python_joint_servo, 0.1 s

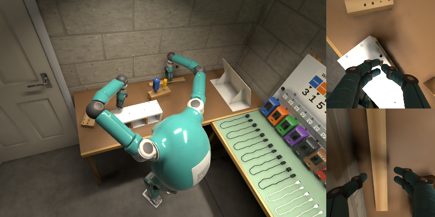R joints 100 84 -89 67 105 -81 -151, 546 -514 67, 0 -2 -100, -90 44 -1, 60, tips 0 -39 145, 12 37 147, -12 38 147. L joints 134 50 -97 96 -64 83 8, 477 67 171, 1 7 -100, 50 -87 -5, 0, tips 0 10 145, 12 -9 147, -12 -7 146. Torso joints 431. Base. Camera -257 578 1234, 38 -52 -77, -71 -69 12
right.servo_j([1.753, 1.460, -1.560, 1.161, 1.832, -1.412, -2.630])
right.gripper.move(0.060)
right.move_thumb(0.000, -0.039, 0.145)
right.move_index(0.012, 0.037, 0.147)
right.move_middle(-0.012, 0.038, 0.147)
left.servo_j([2.339, 0.866, -1.695, 1.674, -1.123, 1.441, 0.147])
left.gripper.move(0.000)
left.move_thumb(0.000, 0.010, 0.145)
left.move_index(0.012, -0.009, 0.147)
left.move_middle(-0.012, -0.007, 0.146)
torso.move(0.431)
base.move(0.000, 0.000, 0.000)

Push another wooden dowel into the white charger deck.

right.servo_j([1.753, 1.460, -1.560, 1.160, 1.833, -1.412, -2.630])
right.move_thumb(0.000, -0.040, 0.145)
left.servo_j([2.345, 0.849, -1.712, 1.674, -1.149, 1.450, 0.160])
left.move_thumb(0.000, 0.008, 0.144)
left.move_index(0.012, -0.005, 0.146)
